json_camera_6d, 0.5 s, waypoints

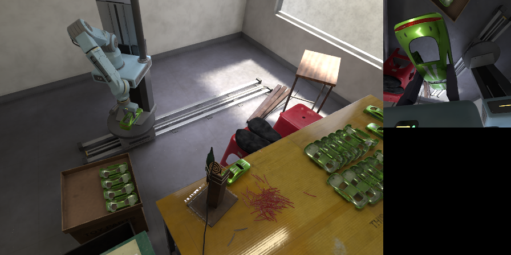R -379 -79 1396, -2 68 73, -94 -25 21, 45. Base. Camera 1807, 1 -68 -73
{"arm": {"position": [-0.379, -0.079, 1.396], "rotation": [-0.332, 0.688, -0.645, -0.943, -0.255, 0.214], "gripper": 0.045}, "base": [0.000, 0.000, 0.000]}

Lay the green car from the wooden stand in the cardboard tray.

{"arm": {"position": [-0.378, -0.081, 1.395], "rotation": [-0.331, 0.687, -0.646, -0.943, -0.253, 0.214], "gripper": 0.036}, "base": [0.099, -0.101, -0.083]}
